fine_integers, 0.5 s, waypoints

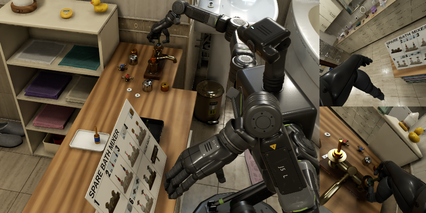R 295 -751 903, 0 0 -100, 98 -19 0, 23, tips 17 21 106, 16 73 108, 6 44 74, -10 41 66, -22 39 60. L 406 393 1215, 0 0 -100, -100 0 0, 96, tips 15 12 123, 21 -106 124, 4 -106 125, -13 -107 122, -28 -104 102. Base. Camera 579 870 1838, -14 -76 -64, -99 16 2
29487,-75141,90266,-24186,-20024,-50,2297,1656,2064,10641,1640,7335,10796,643,4388,7414,-1004,4054,6565,-2159,3897,5955,40569,39252,121502,-22208,22213,-11,9600,1502,1198,12309,2111,-10565,12424,399,-10619,12530,-1256,-10691,12154,-2816,-10436,10223,0,0,0

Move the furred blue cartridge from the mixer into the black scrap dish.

29490,-75100,89322,-24184,-20024,-51,1535,1756,2564,10641,1688,6730,10798,644,4382,7376,-1005,4053,6521,-2152,3896,5948,40596,39227,121500,-22211,22216,-10,9600,1502,1198,12309,2111,-10565,12424,399,-10619,12530,-1256,-10691,12154,-2816,-10436,10223,-16,-16,-2
